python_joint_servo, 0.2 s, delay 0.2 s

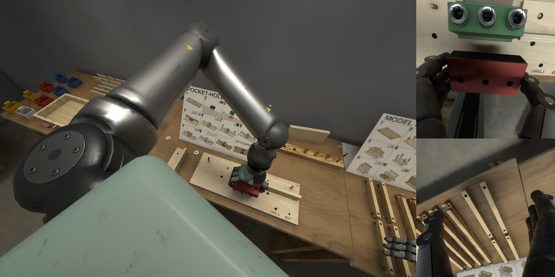R joints 101 59 -125 91 -65 5 31, 518 -433 121, 0 0 -100, 0 100 0, 126, tips 0 -75 145, 23 74 147, 0 74 147, -23 74 147. L joints 98 22 -121 120 -61 -8 -66, 393 93 110, 0 -1 -100, 34 -94 1, 98, tips 0 59 146, 23 -57 147, 0 -57 147, -23 -57 147. Torso joints 855. Base. Head 42 53. Camera 111 48 733, 45 41 -80, 67 -75 0
right.servo_j([1.761, 1.030, -2.173, 1.581, -1.128, 0.091, 0.541])
right.gripper.move(0.126)
right.move_thumb(0.000, -0.075, 0.145)
right.move_index(0.023, 0.074, 0.147)
right.move_middle(0.000, 0.074, 0.147)
right.move_ring(-0.023, 0.074, 0.147)
left.servo_j([1.705, 0.389, -2.117, 2.096, -1.070, -0.137, -1.155])
left.gripper.move(0.098)
left.move_thumb(0.000, 0.059, 0.146)
left.move_index(0.023, -0.057, 0.147)
left.move_middle(0.000, -0.057, 0.147)
left.move_ring(-0.023, -0.057, 0.147)
torso.move(0.855)
base.move(0.000, 0.000, 0.000)
head.move(0.728, 0.918)

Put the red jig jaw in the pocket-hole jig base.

left.servo_j([1.691, 0.386, -2.125, 2.086, -1.069, -0.143, -1.153])
left.gripper.move(0.084)
left.move_thumb(0.000, 0.036, 0.146)
left.move_index(0.023, -0.044, 0.148)
left.move_middle(0.000, -0.043, 0.148)
left.move_ring(-0.023, -0.045, 0.148)
head.move(0.727, 0.918)
